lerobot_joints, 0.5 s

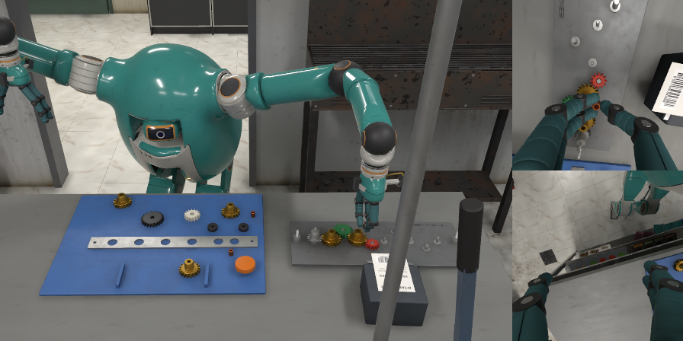R joints 138 111 -72 131 128 -108 -33, 301 -319 211, 0 0 -100, 0 100 0, 126, tips 0 -75 146, 12 74 147, -12 74 147. L joints 83 115 -66 77 -69 87 5, 399 641 91, 0 0 -100, 94 33 0, 1, tips 0 11 145, 12 -6 147, -12 -7 146. Torso joints 389. Base. Camera 1402 625 902, -80 -20 -56, -24 97 0
{"right_j1.pos": 138.0, "right_j2.pos": 111.0, "right_j3.pos": -72.4, "right_j4.pos": 131.3, "right_j5.pos": 128.2, "right_j6.pos": -107.7, "right_j7.pos": -33.5, "right_grip.pos": 100, "right_thumb_x.pos": 0.0, "right_thumb_y.pos": -74.9, "right_thumb_z.pos": 145.6, "right_index_x.pos": 11.5, "right_index_y.pos": 73.7, "right_index_z.pos": 146.7, "right_middle_x.pos": -11.5, "right_middle_y.pos": 73.7, "right_middle_z.pos": 146.7, "left_j1.pos": 83.1, "left_j2.pos": 114.8, "left_j3.pos": -65.7, "left_j4.pos": 76.7, "left_j5.pos": -69.2, "left_j6.pos": 87.5, "left_j7.pos": 5.4, "left_grip.pos": 0, "left_thumb_x.pos": 0.0, "left_thumb_y.pos": 11.4, "left_thumb_z.pos": 145.3, "left_index_x.pos": 11.5, "left_index_y.pos": -5.6, "left_index_z.pos": 146.8, "left_middle_x.pos": -11.5, "left_middle_y.pos": -7.0, "left_middle_z.pos": 146.4, "t1.pos": 389.4, "forward.pos": 0.0, "left.pos": 0.0, "turn_left.pos": 0.0}

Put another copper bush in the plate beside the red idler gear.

{"right_j1.pos": 138.0, "right_j2.pos": 111.0, "right_j3.pos": -72.4, "right_j4.pos": 131.3, "right_j5.pos": 128.2, "right_j6.pos": -107.7, "right_j7.pos": -33.4, "right_grip.pos": 100, "right_thumb_x.pos": 0.0, "right_thumb_y.pos": -74.9, "right_thumb_z.pos": 145.6, "right_index_x.pos": 11.5, "right_index_y.pos": 73.6, "right_index_z.pos": 146.8, "right_middle_x.pos": -11.5, "right_middle_y.pos": 73.6, "right_middle_z.pos": 146.8, "left_j1.pos": 78.1, "left_j2.pos": 116.1, "left_j3.pos": -72.0, "left_j4.pos": 70.5, "left_j5.pos": -64.2, "left_j6.pos": 80.6, "left_j7.pos": -11.6, "left_grip.pos": 0, "left_thumb_x.pos": 0.0, "left_thumb_y.pos": 8.9, "left_thumb_z.pos": 144.5, "left_index_x.pos": 11.5, "left_index_y.pos": -3.5, "left_index_z.pos": 146.0, "left_middle_x.pos": -11.5, "left_middle_y.pos": -4.8, "left_middle_z.pos": 145.6, "t1.pos": 389.4, "forward.pos": 0.0, "left.pos": 0.1, "turn_left.pos": 0.0}
